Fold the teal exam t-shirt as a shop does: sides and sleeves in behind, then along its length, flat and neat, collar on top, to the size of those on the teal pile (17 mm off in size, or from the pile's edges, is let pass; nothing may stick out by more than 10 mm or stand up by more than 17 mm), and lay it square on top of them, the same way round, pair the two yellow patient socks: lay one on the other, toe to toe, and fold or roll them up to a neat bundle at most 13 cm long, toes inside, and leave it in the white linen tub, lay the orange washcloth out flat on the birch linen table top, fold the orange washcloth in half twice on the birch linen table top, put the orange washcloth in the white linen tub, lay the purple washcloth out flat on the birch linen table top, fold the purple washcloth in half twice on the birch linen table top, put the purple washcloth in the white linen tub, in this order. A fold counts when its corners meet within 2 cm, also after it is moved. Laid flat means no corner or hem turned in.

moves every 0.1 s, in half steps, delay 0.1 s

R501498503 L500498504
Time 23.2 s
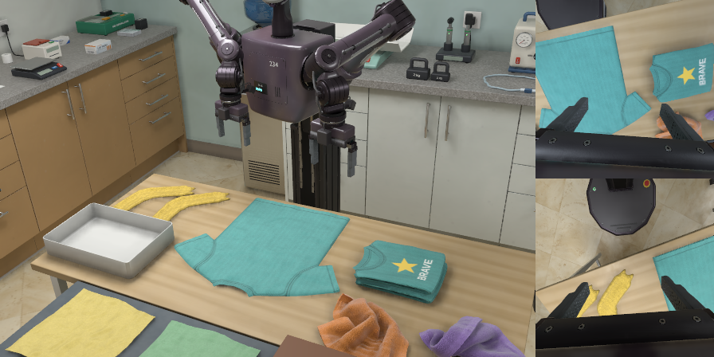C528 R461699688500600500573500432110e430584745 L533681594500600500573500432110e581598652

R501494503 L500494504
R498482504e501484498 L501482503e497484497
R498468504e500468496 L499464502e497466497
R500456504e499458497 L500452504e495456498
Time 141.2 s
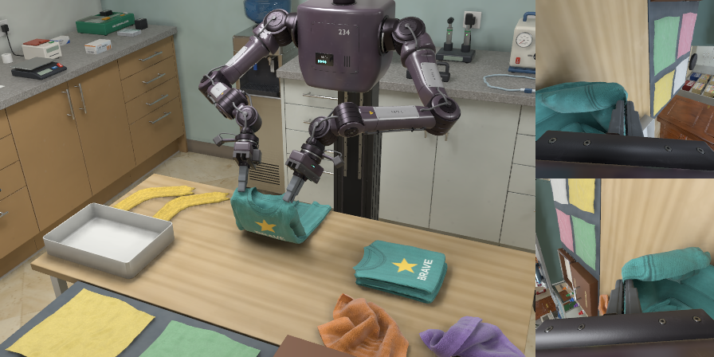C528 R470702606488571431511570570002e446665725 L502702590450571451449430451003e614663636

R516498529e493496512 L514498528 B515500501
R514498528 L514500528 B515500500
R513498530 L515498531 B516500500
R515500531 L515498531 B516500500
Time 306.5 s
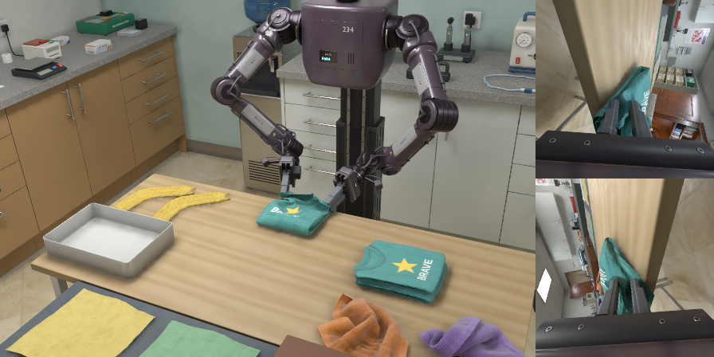C528 R500740663484536408505593535018e454669729 L534740643433536435474407475018e615667646

R502498510e497504512 L507498509e515506506
R506496520e495510526 L513496515e518508508
R508496527e495514537 L517494521e525512513
R509494530e494514543 L517494525e531514518
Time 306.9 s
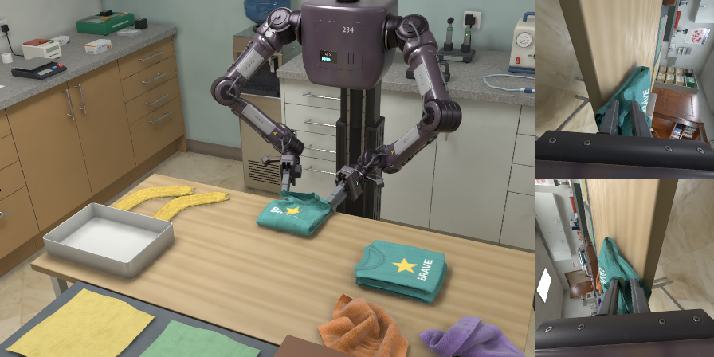C528 R500740666484536408506593535018e454671732 L536739645433536435474407475018e618668647

R510494533e497514547 L521494527e532516521
R510494533e498514549 L522494529e533514523
R509492534e498514549 L522494529e533514523
R511492535e502512546 L522494529e533512523
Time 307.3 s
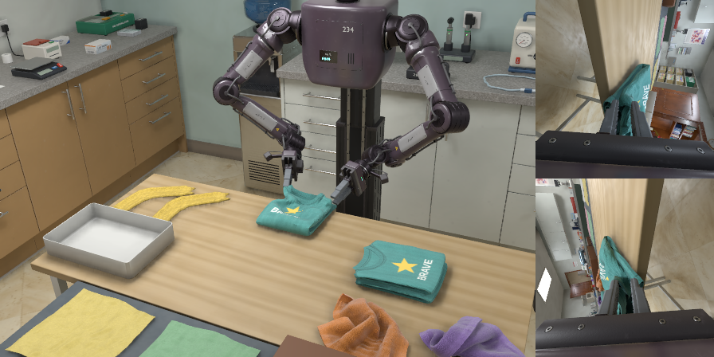C528 R502738672484536408506593535018e453674742 L540738651433536435474407475018e625671651

R510494533e503510543 L521494527e533510525
R509494530e503508538 L520492524e531510524
R508494526e503506532 L517494521e526508520
R506496520e502504525 L512496516e519506517
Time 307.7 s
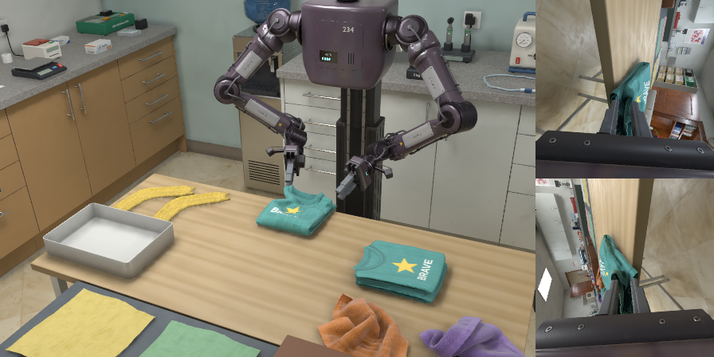C528 R504737679484536408505593535018e453676752 L545737657433536435474407475018e632674657

R503498512 L507498509
hold
hold
hold
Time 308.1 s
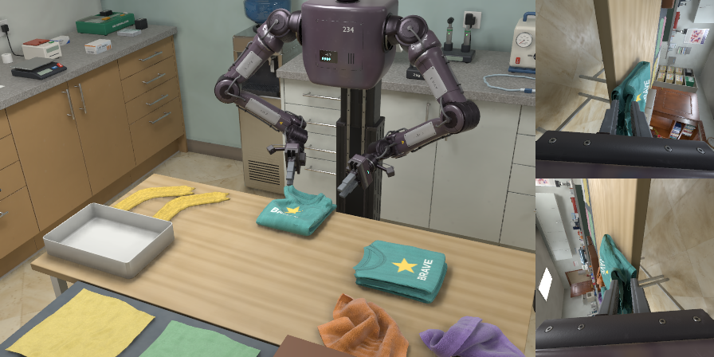C528 R505737681484536408505593535018e454677755 L546737658433536435474407475018e635674659

L501498503
R503500503
hold
hold
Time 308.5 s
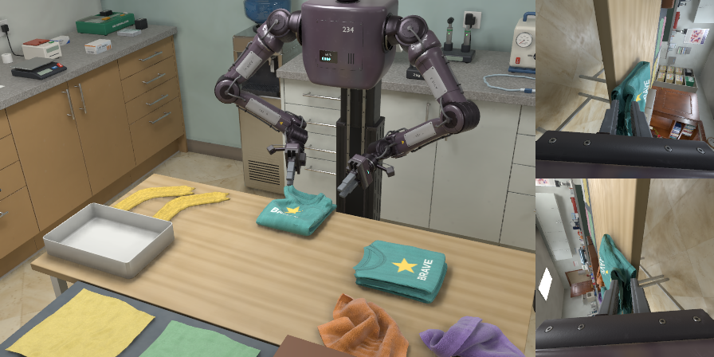C528 R505737681484536408505593535018e454677755 L546737658433536435474407475018e635674659

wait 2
R503502499498500499540 L499502502500500500540
R505504498498500499540e505504509 L497506503500500500540e502508510
R506504496500500500540e507506514 L494506504498500499540e506510516
R504506495500500500540e506506511 L494508504498500499540e504510515
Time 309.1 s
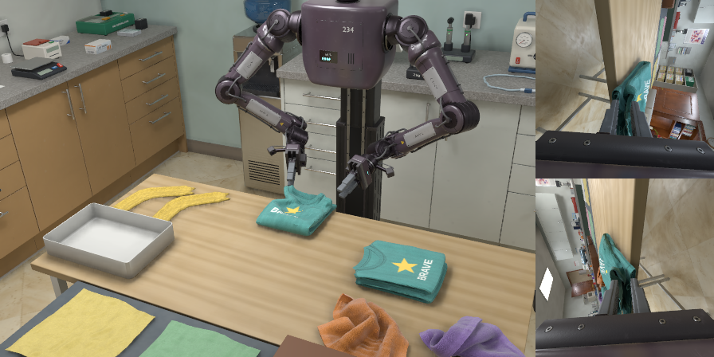C528 R506738681484535408506594535018e455678756 L545737658433536435475407475018e635675660

R505506493498500499535e508506508 L492508503499500502540e501510512
R506506492e508506508 L491506500499500502537e500508511
R505506489e508506506 L490506498e500506509
R503506488e507506505 L491506496e502506510
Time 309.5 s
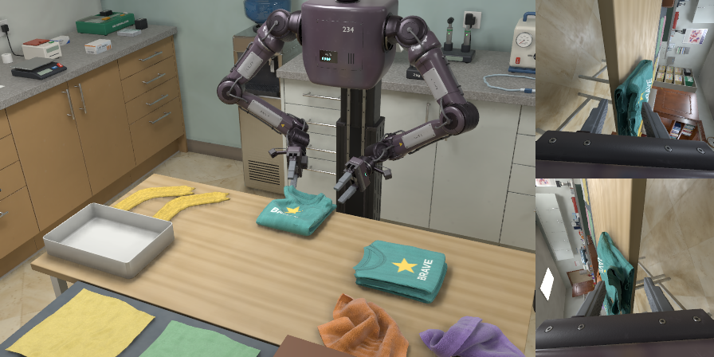C528 R507739679484535408506594534062e456679758 L544739658433535434475406476058e636677663

R503504488e507506505 L492504494499500502500e503506508
R503502488e505504504 L492504492e503504508
R499500482e503502503 L489502491e502502505
R494502478e502500501 L488500488e503502503
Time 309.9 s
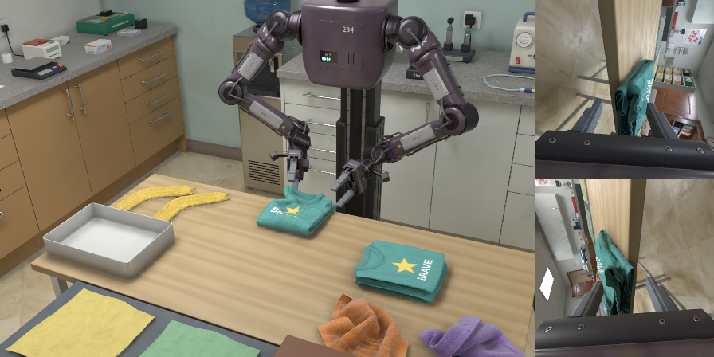C528 R507740676484535408506594534065e458680759 L541740657433534434476406476066e637678665

R493502477498500499500 L489500486e503502503
R494500478 L489500484e501500503
R494498478 L487500485e501500503
R495498481 L487498485e499502502
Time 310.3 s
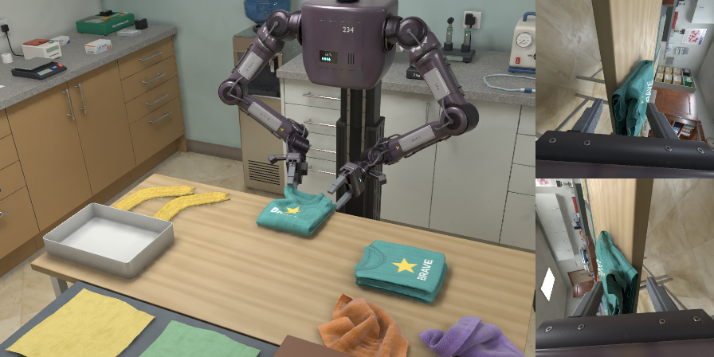C528 R506741671484534407507594533065e458681758 L538741654433534434476406476066e637679665

R495498481 L487498485e498502499
R497498481 L489498486e495500496
R498498484 L490500489
R497498488 L491498492
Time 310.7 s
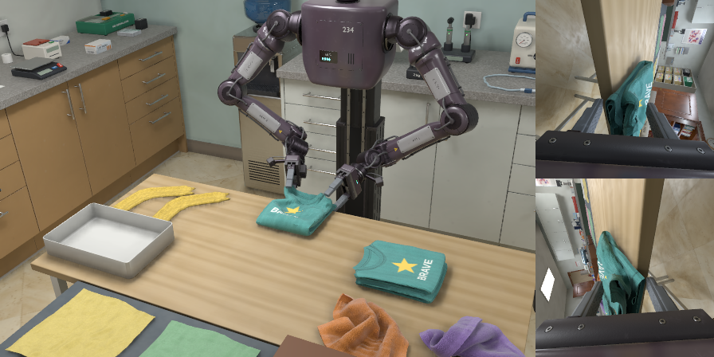C528 R505741666484534407506594533065e457680756 L535741650433534434476406476066e637679665

L493498495
R500500500 L498498499
hold
hold
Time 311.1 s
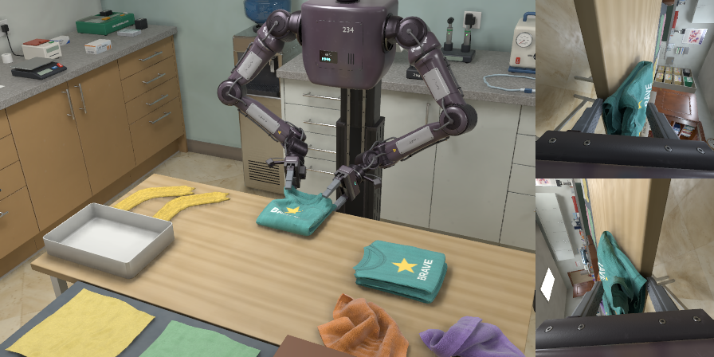C528 R504741664484534407506594533065e457680756 L534741648433534434476406476066e636679665

hold
R499494502 L501494503
R499490502 L501490503
R500488500499500502500 L500488500
R502488501 L500488500
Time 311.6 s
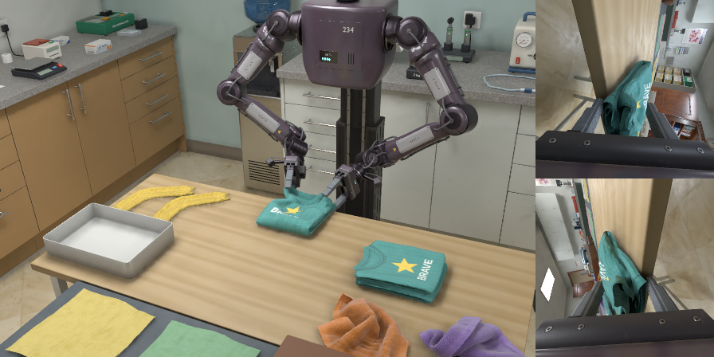C528 R504740664484534407506594533065e457680756 L534740649433534434476406476066e637679665

R501488503 L502488501
R501488503502500501500 L501488503
R501488503 L501488503
R500488500 L502488501
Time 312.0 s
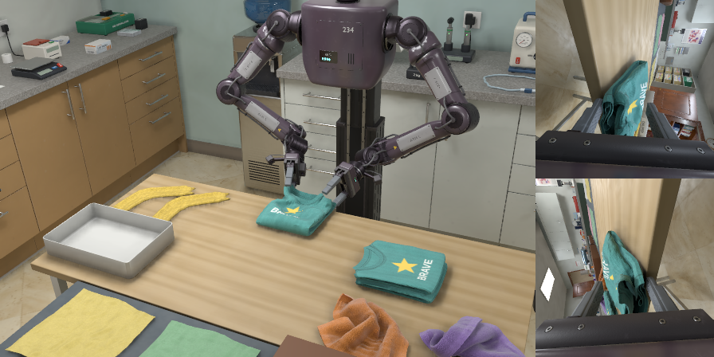C528 R504737664484534407506594534065e456679756 L534737649433534434476406476066e637678664

R500488500 L500490500
R500492500 L498492499
R499496497 L497494497
R496498494 L496496494
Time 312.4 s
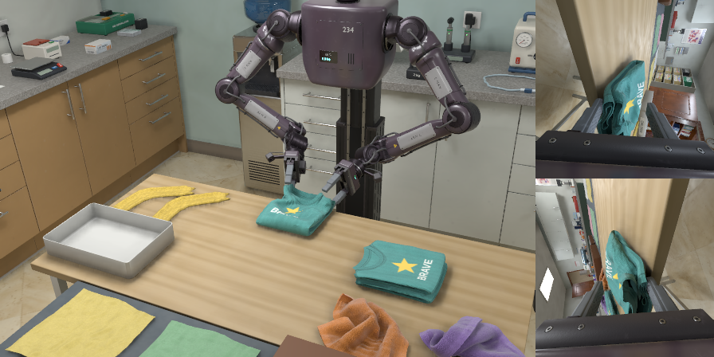C528 R504735664484535408505594534065e455679756 L534735648433534434476406476066e638677664

R495498491 L494498493
R495498491 L495498491
R497498492 L493498491
R498498490 L495500491
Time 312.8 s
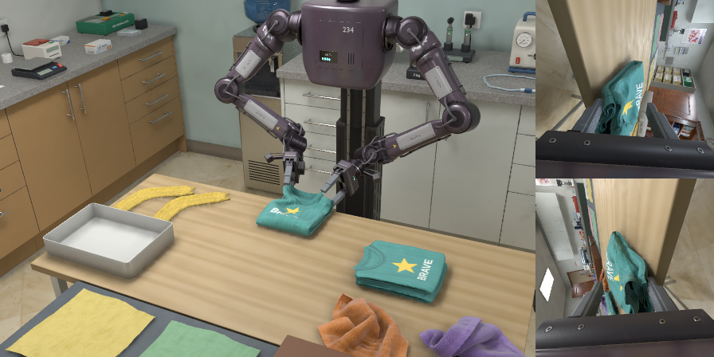C528 R503735662484535408506594534065e455678756 L533735646433534434476406476066e638677663

R496498489 L494500493
R497498492 L495498496
L496498498
hold
